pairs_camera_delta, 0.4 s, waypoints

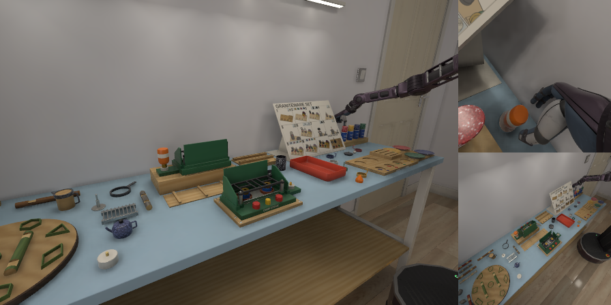R 687 -160 1393, 1 96 29, -69 -21 69, 50, tips 12 8 104, 20 70 106, 5 71 105, -8 34 56, -18 32 50. Base. Camera 355, -1 -96 -29

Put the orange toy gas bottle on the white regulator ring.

position x=-10 y=+15 z=+0 rotation rx=-0.1 ry=-0.5 rz=+0.0 grip=+1 thumb thumb_x=+0 thumb_y=-1 thumb_z=+0 index index_x=+0 index_y=+0 index_z=+0 middle middle_x=+0 middle_y=+0 middle_z=+0 ring ring_x=+0 ring_y=+0 ring_z=+0 little little_x=+0 little_y=+1 little_z=+0 | base forward=+0 left=+0 turn_left=+0.0
